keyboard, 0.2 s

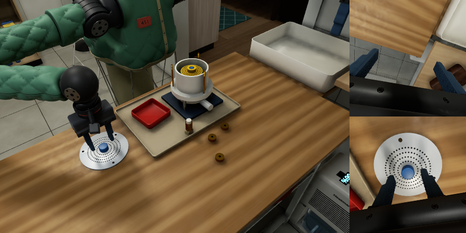R -244 563 501, 0 100 1, -81 0 -59, 50. L 408 282 613, 0 100 0, 75 0 67, 110. Camera 604, -3 69 73, 100 5 0

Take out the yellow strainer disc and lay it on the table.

R> d8 r34 w7
